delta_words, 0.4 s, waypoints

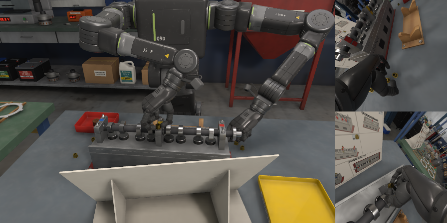R -42 421 620, 0 100 0, -93 0 -38, 8, tips 18 30 107, 19 60 109, 6 45 63, -10 42 56, -22 42 51. L 251 563 736, 0 100 0, 92 0 39, 24, tips 17 -20 106, 17 -74 108, 6 -44 74, -10 -40 66, -21 -39 59. Base. Camera 582, -1 50 86, 100 2 0

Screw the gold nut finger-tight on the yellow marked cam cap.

R left 1 up 1 near 2 ccw 54 open 2t500499499i499505499m500498509r500498506l501497507 L up 1 tipaway 0 close 1t500500500i500500500m499500500r500500500l500500500 B500500500
